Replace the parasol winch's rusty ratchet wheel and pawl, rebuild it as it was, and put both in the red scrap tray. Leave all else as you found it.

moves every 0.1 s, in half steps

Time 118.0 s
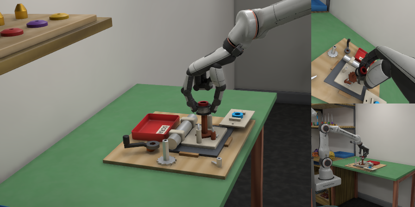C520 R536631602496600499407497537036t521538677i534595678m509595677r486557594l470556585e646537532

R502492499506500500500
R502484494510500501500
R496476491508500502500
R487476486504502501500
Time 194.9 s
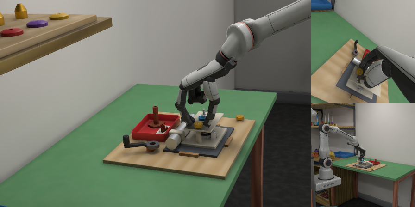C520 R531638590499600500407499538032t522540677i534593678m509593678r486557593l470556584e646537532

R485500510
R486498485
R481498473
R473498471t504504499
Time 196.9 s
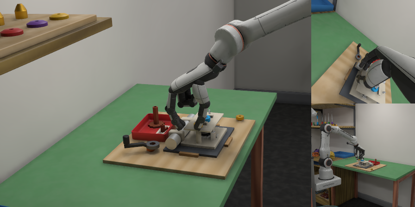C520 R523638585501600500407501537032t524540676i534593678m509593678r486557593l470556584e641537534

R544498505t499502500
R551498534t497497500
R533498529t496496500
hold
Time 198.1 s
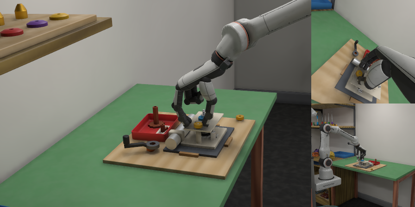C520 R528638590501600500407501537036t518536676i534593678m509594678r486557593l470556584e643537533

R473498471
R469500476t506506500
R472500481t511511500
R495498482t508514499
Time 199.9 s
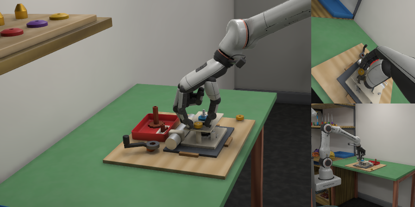C520 R530638588500600500400500506031t522540676i534592678m509592678r486557593l470556584e641538535

Rt500504500i500496500m500495500
Rt500503500i500496500m500495500
Rt500503500i500496500m500495500
Rt500503500i500499500m500499500
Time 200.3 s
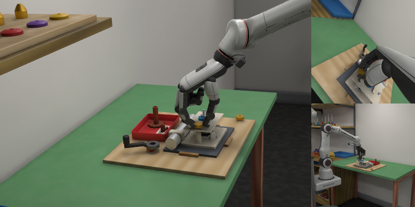C520 R530638588500600500400500507021t522545676i534588678m509587678r486557593l470556584e642538535

Rt500504500i500501500m500501500
Rt500507498i499496499m500495498r500500499l500500499
Rt501516495i498490497m499489496r500500496l500500496
Rt502526490i498485495m499485493
R502500501500516500500m499486494r500500496l501501496
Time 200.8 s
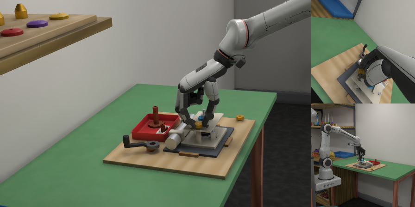C520 R530638588500600500400500506017t521547676i534586678m509585678r486557590l470556581e641538535

R504500501500534500500t503526491i498486496m499486494r500500496l501501496
R502498501502540501500i497487496r500500496
R502498501502540499500r499501496l500501497
R502500501501538498500r499501496l500501497
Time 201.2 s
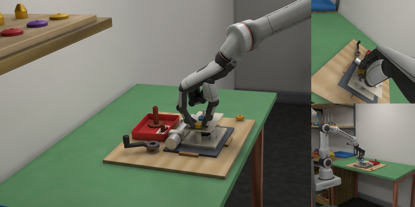C520 R530638588500600500407500536016t518548675i534585678m508585678r486558584l470557576e645537532

R503500503502528501500t506522493i497489496m500487495r500501496l500501497
R503498503502514501500t508525491i497488496m500486494r500501497l500501497
Rr500502498
Rr499502498l500501498
Rt509526491i497487495
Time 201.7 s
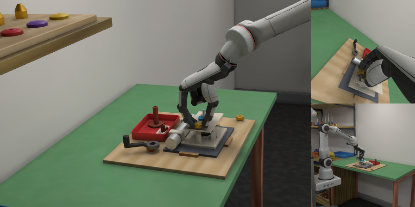C520 R530638588499600500410499545016t518548676i534585678m509585678r486559581l469559573e647537531

Rt504513496i498493498m499492497l500501500
Rt499500500i500499500m500499500r501499501l500499501
Rt500499500i500501500m500501500
Rt500499500i500502500m500502500r500499501
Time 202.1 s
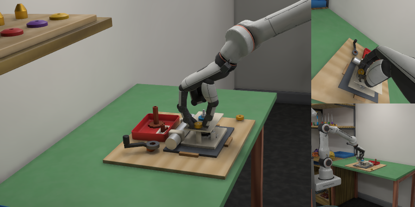C520 R530638588499600500411499545020t518546676i535586678m509587678r486559581l468558573e647537531

Rt500499500i500502500m500502500
R502500501t500498500i500502500m500503500
Rt501494500i499506499m500507499r500499503l501500502
Rt502495501i499505500m500508500r500499508l502496504
Rt502497501m500507500l501498507
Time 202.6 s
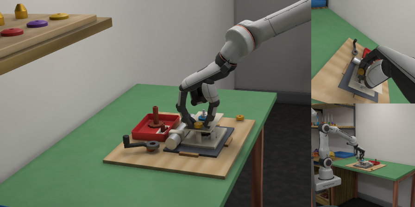C520 R530638588500600500411500545031t519540676i534593678m509594678r486557585l469557576e647537531

Rt502499500
R502488499t502499500m500499500r500500503l501499504
R502466499m500497500r500500503l500500502
R509444511r500500503l500500503
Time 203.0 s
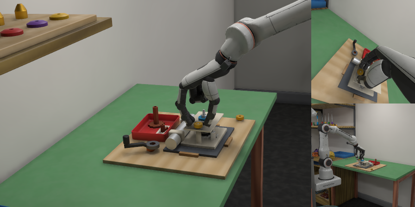C520 R531635588500600500411500545034t521539677i534594678m509595678r486557591l470555582e648537531

R523430530500498500500r500500503l500500502
R539442553l501500502
R554474572498496499500
R561504583498496499500
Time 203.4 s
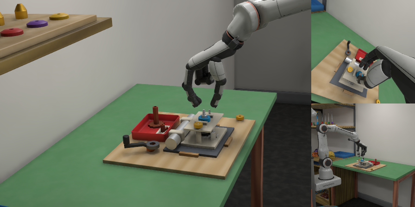C520 R536624596500600500410499544033t521539677i534594678m509594678r486557593l470555584e651537528

R564520586500496500500
R563528583
R562528581501498498500
R562530581502496499500
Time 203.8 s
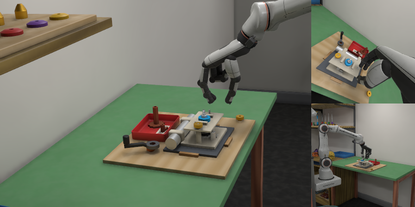C520 R552630616499600499409500541033t521539677i534594678m509594678r486557594l470555584e647537531

R563530583
R560536578501498498500
R557542575501498498500
R550548565502498499500
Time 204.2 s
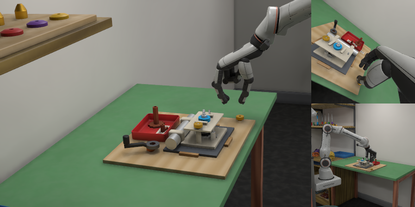C520 R565638634500600499408500539033t521539677i534594678m509594678r486557594l470555584e642538540

R538552549502498499500
R525550530
R511536514502498499500
R503520503
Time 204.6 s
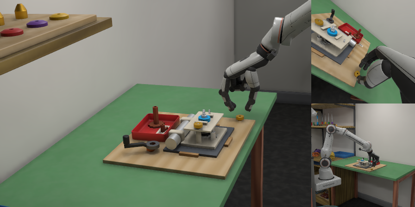C520 R571647641500600499407500538033t521539677i534594678m509594678r486557594l470555584e639539549

hold
hold
hold
hold
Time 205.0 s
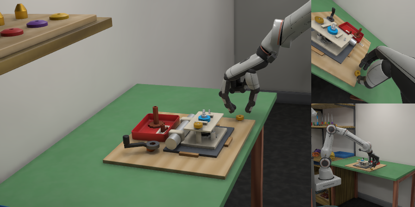C520 R571649641500600500407500537033t521539677i534594678m509594678r486557594l470555584e639539549

hold
hold
R501500498
hold
R501498498
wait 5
R502516494
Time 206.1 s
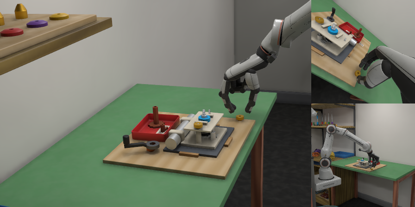C520 R571649641500600500407500537033t521539677i534594678m509594678r486557594l470555584e639539549

R500530492
R500532494
R501522498
R501512498499500502500
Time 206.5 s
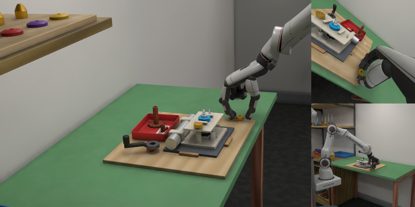C520 R571655640500600500407500537033t521539677i534594678m509594678r486557594l470555584e638540551

hold
hold
Rt500503500i500497500m500497500
Rt500505500i500494500m500495500
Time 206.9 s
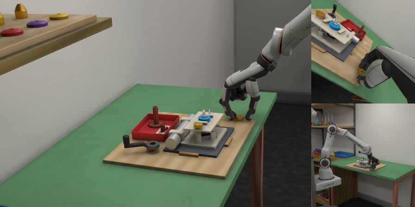C520 R571655640500600500407500537031t521539677i534592678m509592678r486557594l470555584e638540551

Rm500495500
Rt500505500i500494500m500495500
Rt500505500i500494500m500495500
Rt500506500i500494500m500495500
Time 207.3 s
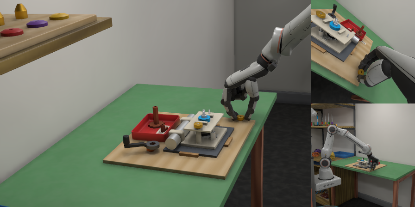C520 R571655640500600500407500537021t521543677i534584678m509586678r486557594l470555584e638540551

Rt500502500i500494500m500499500
Rt500506498i499498499m500499499
Rt500510497i499498498m499497498r500500498l500500498
Rt501513496i499496498m499495498r500500496l501500496
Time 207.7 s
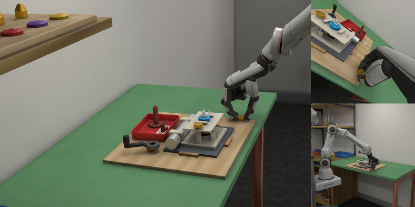C520 R571655640500600500407500537019t521544677i534584678m509585678r486557592l470555583e638540551

R501498498r500500496l501501496
R497486497r500500496l501501496
R490472491t501510498i498494498r500500496l501501496
R472458475r500500496
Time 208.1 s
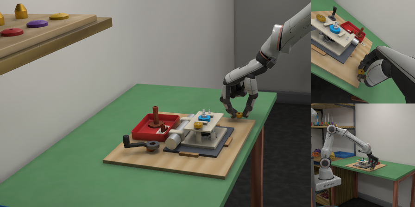C520 R569652639500600500407500537018t521545677i534584678m509585678r486557587l471557578e639539549

R454448457r500501496l500501497
R441442445i499494498r499501496l500501497
R435442439
R431446436r499501497l500501497
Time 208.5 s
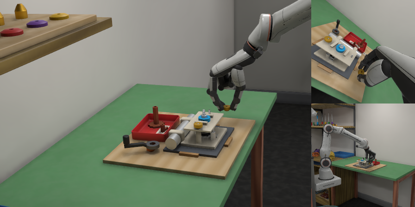C520 R556640627500600501407500537018t521545677i534584678m508585678r486558583l470558574e641538540

R433450439498500499500
R439458445
R449470454r500502498l500501499
R467490470
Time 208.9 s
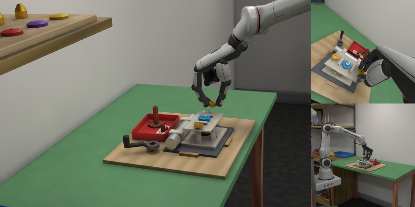C520 R544632617501600500407501537018t521545677i534584678m508585678r486559580l469559572e642538536

R484506485
hold
R501502498
hold
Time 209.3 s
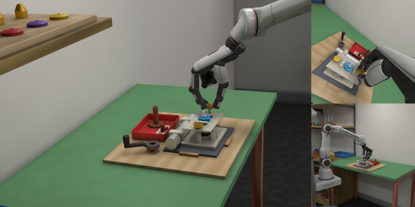C520 R542633615500600500407500537018t521545677i534584678m508585678r486560580l469559572e642538536

hold
hold
hold
R502500501
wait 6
R501498502
R499500502502500501500
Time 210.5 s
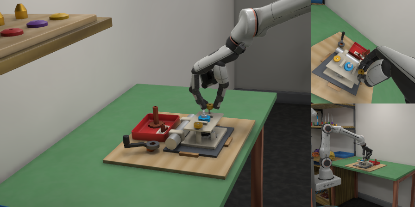C520 R542634615500600500407500537018t521545677i534584678m508585678r486560579l469559572e642538536

R499500504
R499500502502500501500
R501502502
R502504501
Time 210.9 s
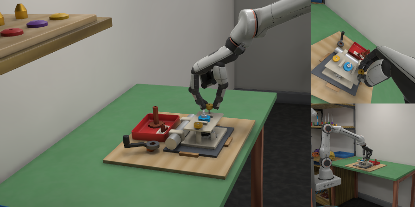C520 R541634616500600501407499537018t521545677i534584678m508585678r486560579l469559572e641538537

R502506501
R500504500
R500504500
R502502501
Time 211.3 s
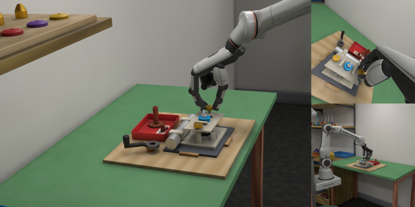C520 R541635616500600501407499537018t521545677i534583678m508585678r486560579l469559572e641538537

hold
hold
R500504500t502507498i499495498m500497498r500501499
R500506500r500501500
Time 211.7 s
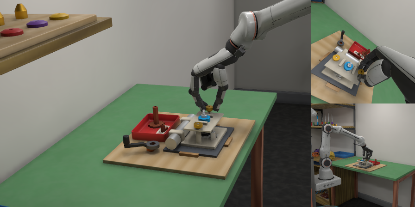C520 R541636616500600501407499537018t521545677i534583678m508585678r486560579l469559572e641538537

R502506501498500499500i499495499m500497499l500500501
R502504501i499496499
hold
R500500500
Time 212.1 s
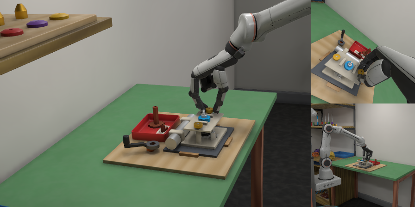C520 R541637616500600500407500537018t522545677i534584678m509585678r486561580l468560573e640538538

hold
R502498501t500508498l501500500
Rt500506499i499496499m500498499
Rt500502500i500499500m500499500
Rt500499500i500501500m500501500l499500500
Rt500499500i500501500
Rt500498500i500502500m500502500
Rt500498500i500502500m500503500l501500500
Rt500495500i500507500m500507500r500499502l501499502
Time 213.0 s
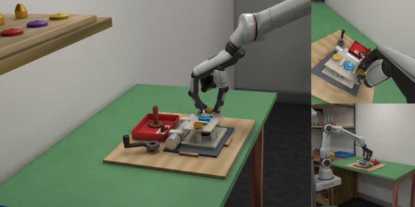C520 R541637616500600500407500537025t522541677i534587678m509588678r486561580l468560573e640538538

Rt500496500i500508500r500498506l501498505
Rt500499499m500505500r500498505l501497507
Rr500498509l501499504
R498500499t500501500l502498505
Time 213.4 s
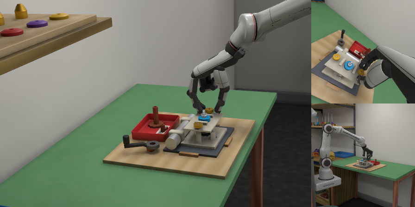C520 R541637616500600500407500537034t522539676i534594678m509594678r486558587l469557579e640538538

R486502498r500499506l501498504
R474502495l501499504
R475492484i499499500r500500502
R478484481l500501502
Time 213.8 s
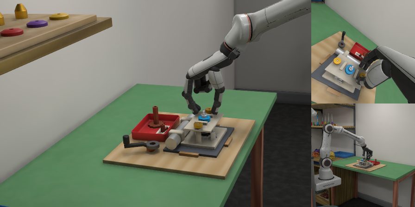C520 R537637614500600500407500537038t521535678i534594678m509594678r486557593l470555584e639538539

R467486492t500507498l500500501
R458494508
R464506523t502509498
R480512534t504517498
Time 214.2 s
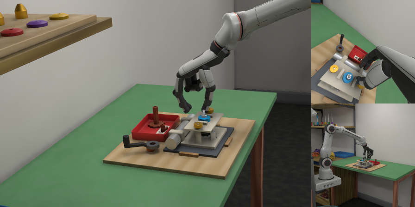C520 R529636616501600500407501537035t524537676i533593678m509594678r486557594l470555585e635539542

R503514538t498511498
R521514533t497507499
R533504524t499498501
R540500512t498493502
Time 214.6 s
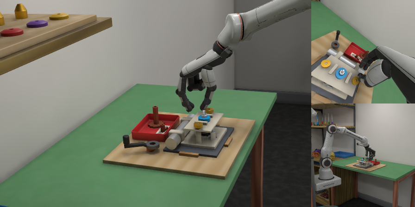C520 R534638623500600500407500537023t522549675i533593678m509594678r486557594l470555585e633539545

R538500492t499490502
R531500474t500488502
R514500460t503488502
R498498456t507491502
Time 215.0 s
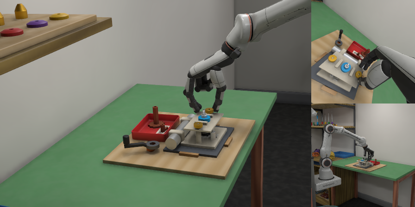C520 R539638618500600500407500537039t516533677i533593678m509594678r486557594l470555585e638538541

R486490463t509498501
R479482471t506503500
R468486488t504505500
R460496507t500506499
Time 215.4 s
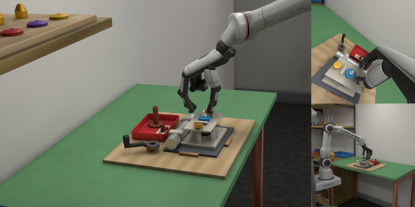C520 R533635613500600500407500537037t524535678i533593678m509594678r486557594l470555585e638538539

R466508523t498505499
R484514533t497503499
R504514535t497503499
R521516533t495503499
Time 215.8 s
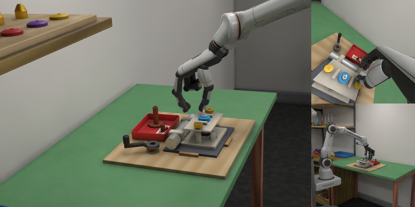C520 R530637619501600500407501537032t524541676i533593678m509594678r486557594l470555585e632539545

R536510525t496500500
R544504513t496496501
R540502491t498492502
R529500473t500491503
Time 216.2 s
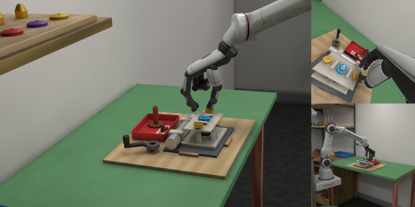C520 R537638622500600500407500537028t517544675i533593678m509594678r486557594l470555585e635539543

R513500462t503491502
R500498458t507494502
R488490461t510499501
R482482470t509505500
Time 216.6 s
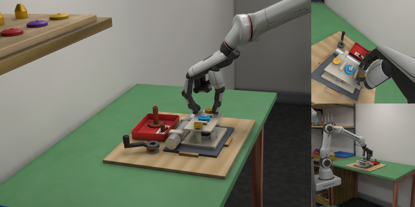C520 R537637614500600500407500537040t521532678i533593678m509594678r486557594l470555585e639538539

R468486488t505507499
R458494507t502506499
R466506523t502510498
R479512536t502520497
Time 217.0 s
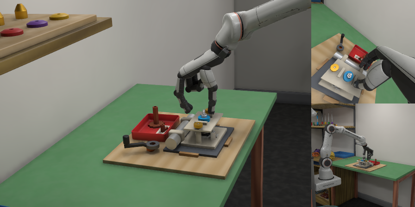C520 R531636616501600500407502537056t525517679i533593678m509594678r486557594l470555585e635539542

R497512539t500529496
R512510537t497534495
R526508531t494535494
R535508523t492533493
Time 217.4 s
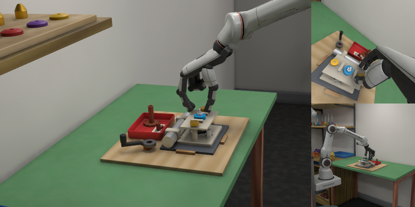C520 R534637621501600499407502538033t530539676i533593678m509594678r486557594l470555585e633539545

R532506503t490525494
R527502485t489517495
R512498474t491511497
R503500468t493505498
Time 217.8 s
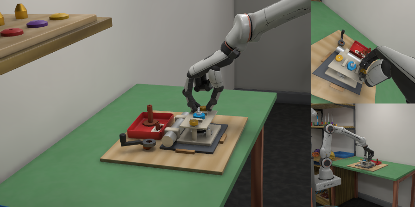C520 R538638619499600501408499538023t518554673i533600680m508596678r486557594l470555585e637538541

R514502473t497501500i501493498
R529502486t500497501i501491498m501497500
R527504493t503488503i500487497m500494499
R519504493t504486504i499484497m500491498
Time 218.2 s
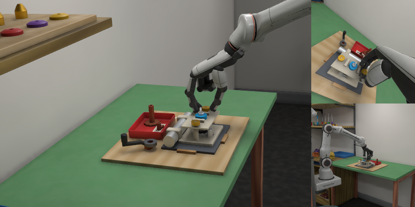C520 R540637616499600501407498538032t518547675i535602679m509599680r486557594l470555585e640538538

Ri499484496m499491497
Rt502495501i499484496m499490497
Rt501498500i498486497m499489496
Ri498486497m499488496
Ri498486497m499487495
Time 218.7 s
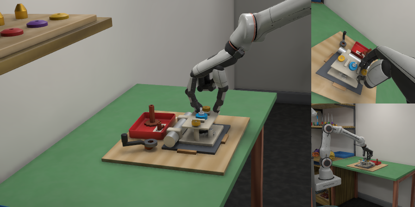C520 R540637616498600501407498538037t521540677i534596678m509598680r486557594l470555585e640538538

R511508497i498485497
Rm500487495
Ri498487497m500488495
Rm500488495
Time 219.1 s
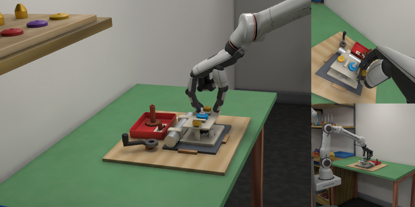C520 R540637616498600501407498537034t521540677i534594678m510595678r486557594l470555585e640538538

Rm499488495
hold
Ri498488496
R497508510
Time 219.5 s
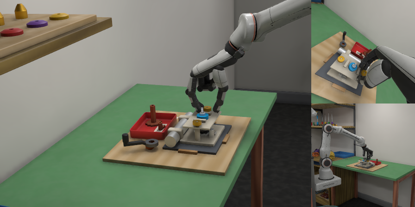C520 R540637616498600501407498537033t521540677i534593678m509594677r486557594l470555585e640538538

R475508528499496498500m499489496
R471500521
R478488496501498498500i500500501m500504502
R472484490i501509503m500509504
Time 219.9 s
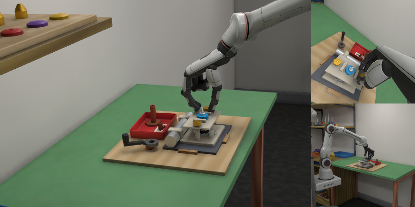C520 R535637619500600500407500536026t522536677i532582675m509584674r486557594l470555585e636539542

R460490503t499505499i501511503m500509503
R459502517t501508499m500505502
R472510531t503517498i501504501
R491512537t503525496
